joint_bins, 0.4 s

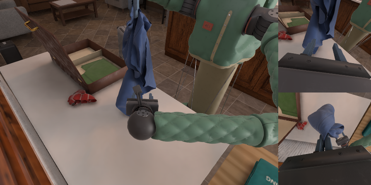R joints 112 36 -84 102 112 -104 -135, 708 -88 537, 0 0 -100, -41 91 0, 4. L joints 75 33 -76 79 147 -92 -88, 784 44 263, -67 -67 -33, -70 71 -2, 57. Torso joints 684. Base. Camera 1146 394 736, -52 -53 -67, -72 69 1

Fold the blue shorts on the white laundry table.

128 128 128 128 128 128 128 0 136 99 120 104 121 83 110 126 129 128 128 128
